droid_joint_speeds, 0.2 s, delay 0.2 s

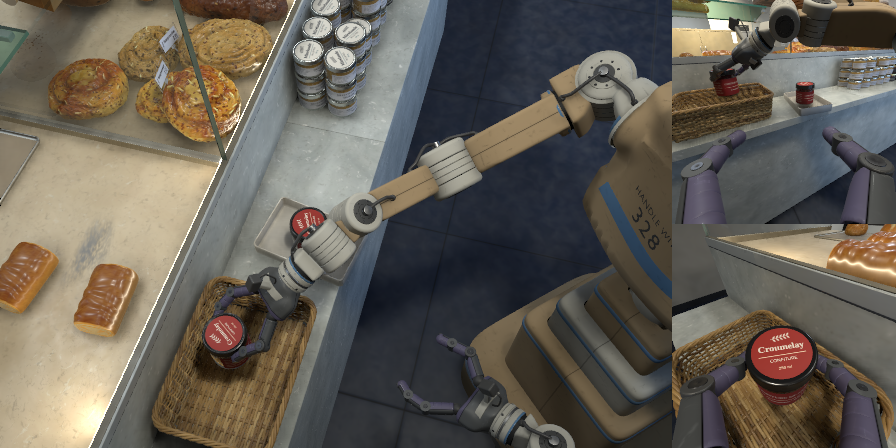R joints 67 12 -24 46 -18 -42 128, 774 -284 139, 86 2 -50, 0 -100 -3, 63, tips 0 -42 146, 0 37 146. L joints 93 9 -142 79 43 -4 -173, 506 -86 106, 33 -93 -16, -94 -34 0, 89, tips 0 53 146, 0 -53 147. Torso joints 350. Camera 779 196 1205, -22 -47 -86, -88 48 -4

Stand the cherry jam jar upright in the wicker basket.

[-0.05, -0.08, -0.11, -0.36, 0.18, 0.37, -0.07, 0.62, 0.000, 0.000, 0.000, 0.000, 0.000, 0.000, 0.00, 0.00, 0.00, 0.00, 0.00, 0.00, 0.00, 0.29, 0.000, 0.000, 0.000, 0.000, 0.000, 0.000, 0.000]
